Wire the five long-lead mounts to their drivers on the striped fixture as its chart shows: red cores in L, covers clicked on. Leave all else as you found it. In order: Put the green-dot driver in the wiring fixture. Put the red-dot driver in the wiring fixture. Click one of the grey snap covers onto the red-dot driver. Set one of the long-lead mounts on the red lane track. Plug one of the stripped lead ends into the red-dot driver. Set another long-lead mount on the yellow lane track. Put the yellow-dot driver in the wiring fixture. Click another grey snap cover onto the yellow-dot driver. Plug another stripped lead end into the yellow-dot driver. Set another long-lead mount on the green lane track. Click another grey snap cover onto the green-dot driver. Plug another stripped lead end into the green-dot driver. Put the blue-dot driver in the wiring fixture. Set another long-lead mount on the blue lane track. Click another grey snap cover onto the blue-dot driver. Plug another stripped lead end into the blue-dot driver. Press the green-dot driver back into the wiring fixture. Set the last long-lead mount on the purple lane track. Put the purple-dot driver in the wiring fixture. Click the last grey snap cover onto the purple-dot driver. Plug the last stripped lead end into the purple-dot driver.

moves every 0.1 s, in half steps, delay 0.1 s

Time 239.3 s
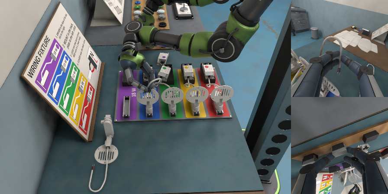C544 R497678541505577436597480483024t500480645i512524647m488517645e580606529 L496638410544535417414489450000t500510645i512494647m488495647e559604421

R502490499
R502478499
R502462490
R502448475
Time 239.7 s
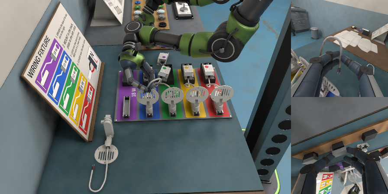C544 R497676541504577436597481483023t500480645i512524647m488516645e581606528 L496638410544535417414489450000t500510645i512494647m488495647e559604421

R501442449499500498500
R501444420t500507498m500499500
R503448395
R504450384
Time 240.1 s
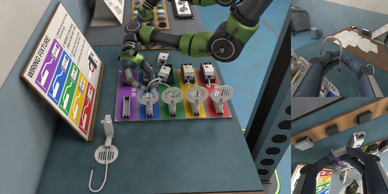C544 R496667532505577436597480483023t500480645i512524647m488516645e585607524 L496638410544535417414489450000t500510645i512494647m488495647e559604421

R506450379
R506450377500500500500
R507450380 L502500499
R508452387
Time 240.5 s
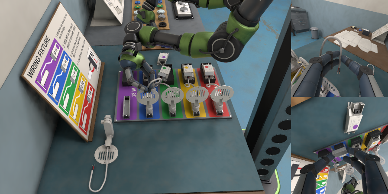C544 R497659512505577436596480483023t500480645i512524647m488515645e592609518 L496638410544535417414489450000t500510645i512494647m488495647e559604421

R509460408498500501500
R506472436
R505484463
hold
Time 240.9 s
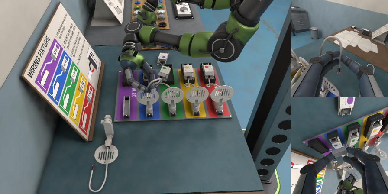C544 R498653498505577436597480483023t500480645i512524647m488515645e597609516 L496638410544535417414489450000t500510645i512494647m488495647e559604421

R504498494498500501500
R502498499
hold
hold
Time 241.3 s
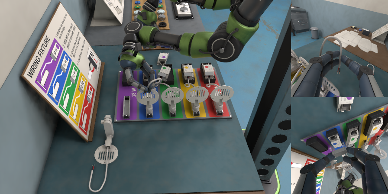C544 R498652496505576436597480484023t500480645i512524647m488515645e598609516 L496638410544535418414489450000t500510645i512494647m488495647e559604421

R502498505 L502498499t500492497i500506497m500505497
R502500514 L501498502t500500499i500498499m500497499
R501500532 Lt500508500i500489500m500489500
R501500546 L500498504t500511500i500487500m500486500
R500498544 L493492514t500511500i500488500m500488500
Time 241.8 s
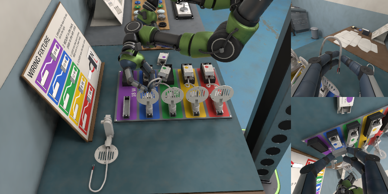C544 R498652499505576436597480483023t500480645i512524647m488515645e597609516 L495638410544535418414489450003t500511645i512491647m488491646e559604422

R500498533 L486486528501500502500t500506500i500493500m500493500
L479484547505504502500t500502500i500497500
L480486562512510501500
L489496586526522504500
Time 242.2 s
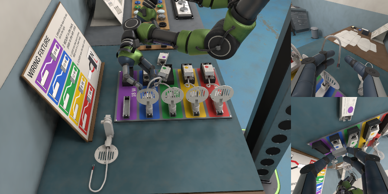C544 R498652505505576436597480484023t500480645i512524647m488515645e596609516 L493637414543536417414489450024t500521645i512480647m488480646e556603424

L504506606543534507500
L527516622557546509500
L546520631566552510500
L562522632570554508500
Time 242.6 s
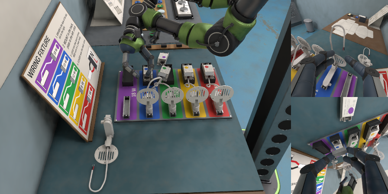C544 R498652505505576436597480484023t500480645i512524647m488515645e596609516 L492638431528554421407495464024t500521645i512480647m488480646e560603427

R502498499 L568524630573556506500
L572528625573556506500
L572532621574554504500
L573548612573552502500
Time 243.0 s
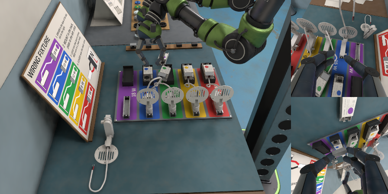C544 R498652505505576436597480484023t500480645i512524647m488515645e596609516 L502643454502582444400499495024t500521645i512480647m488480646e573607420

L568566601571550501500
L558578575559540500500
L544576553546530499500
L528558527530516499500
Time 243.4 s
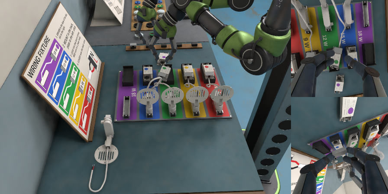C544 R498652505505576436597480484023t500480645i512524647m488515645e596609516 L513653472490598480403495523024t500521645i512480647m488480646e584609408

L514538511
hold
L502508499
hold
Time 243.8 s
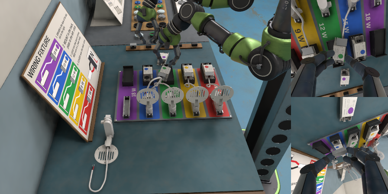C544 R498652505505576436597480484023t500480645i512524647m488515645e596609516 L516661476490599494405492529024t500521645i512480647m488480646e587609403

hold
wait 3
L502500499t500509500i500491500m500491500
L502504499t500515500i500485500m500485500
L500512500498500501500
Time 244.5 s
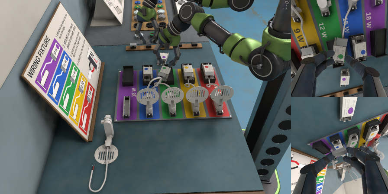C544 R498652505505576436597480484023t500480645i512524647m488515645e596609516 L516661476490599494405492529027t500523645i512479647m488479646e587609403

L500520500496500502500
L499532503495500502500
L499542503495500502500
L501544502
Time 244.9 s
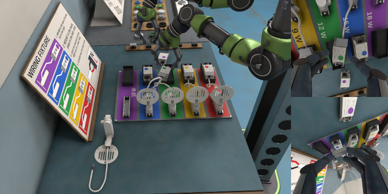C544 R498652505505576436597480484023t500480645i512524647m488515645e596609516 L516664476489599492405492529053t500536645i512465647m488465646e587609404

L502540499
L502530499499500503500
L502518499
hold
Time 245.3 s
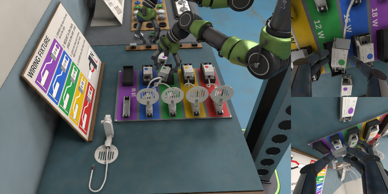C544 R498652505505576436597480484023t500480645i512524647m488515645e596609516 L515671476488599490405492529054t500536645i512465647m488465646e586609405

L502502499
hold
L502500499
hold
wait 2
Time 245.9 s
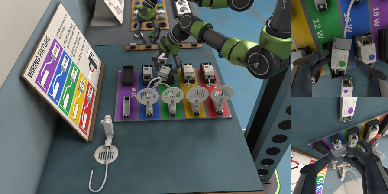C544 R498652505505576436597480484023t500480645i512524647m488515645e596609516 L515672476488599490405491529054t500536645i512465647m488465646e586609405

Lt500496500i500504500m500504500
Lt500488500i500512500m500512500
Li500512500
Lt500497500i500503500m500502500
Lt500488496i500509497m500509497
Lt500477491i500518494m500517494
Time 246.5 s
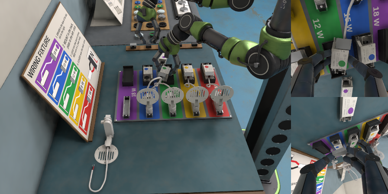C544 R498652505505576436597480484023t500480645i512524647m488515645e596609516 L515672476488599490405491529037t500528646i512473647m488473647e586609405

Lt500470486i500524491m500524492
Lt500472488
Lt500472488i500525491m500525492
L502496499
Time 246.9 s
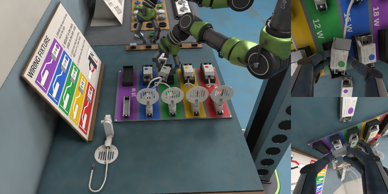C544 R498652505505576436597480484023t500480645i512524647m488515645e596609516 L515672476488599490405491529034t500525644i512474646m488474646e586609405

L502494499
L504490498501496497500
L504486500502492495500
L507486501505484491500
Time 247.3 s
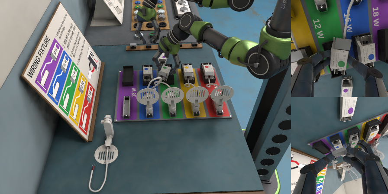C544 R498652505505576436597480484023t500480645i512524647m488515645e596609516 L516672476488599490405491529033t500525644i512474646m488474646e586609405

L508488503505476487500
L510492502506472484500
L512494501508470483500
L512496501508470483500
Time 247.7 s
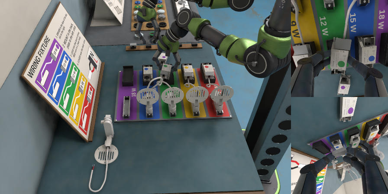C544 R498652505505576436597480484023t500480645i512524647m488515645e596609516 L517670477496600492402497517033t500525644i512474646m488474646e585609407

L510494502507472486500
L507496501504480489500
L506498499502488495500
L504498498501494497500
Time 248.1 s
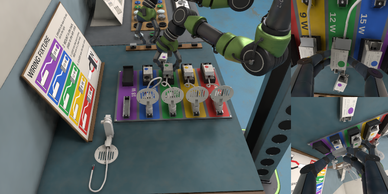C544 R498652505505576436597480484023t500480645i512524647m488515645e596609516 L518669477505600496400505502033t500525644i512474646m488474646e583609409

hold
L502498499
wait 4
L502500499
L500502500499500498500
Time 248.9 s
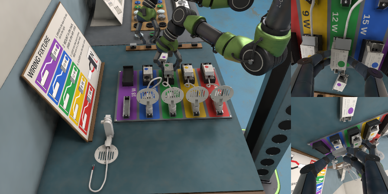C544 R498652505505576436597480484023t500480645i512524647m488515645e596609516 L519669477507600497400507499033t500525644i512474646m488474646e583609409

L500508500
L498512501497498497500
L499514503
L500512504
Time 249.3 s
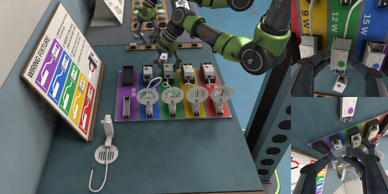C544 R498652505505576436597480484023t500480645i512524647m488515645e596609516 L519671477508600496400508499033t500525644i512474646m488474646e582609410

L502512504
L503510501
L503508501
L502506499
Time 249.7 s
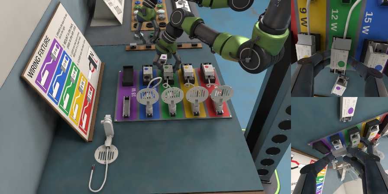C544 R498652505505576436597480484023t500480645i512524647m488515645e596609516 L518673478508600495400508498033t500525644i512474646m488474646e582609411

L501504497t500473489i500526491m500525491
L501502497
hold
hold
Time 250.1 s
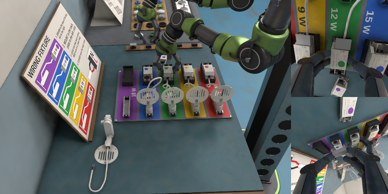C544 R498652505505576436597480484023t500480645i512524647m488515645e596609516 L518674478508600495400508498033t500525644i512474646m488474646e581609411

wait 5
Lt500486496i500513497m500513497
L502498499t500501500i500501500m500501500
Lt500501500i500499500m500499500
L502498499t500502500i500497500m500497500
L502496499t500502500i500496500m500496500
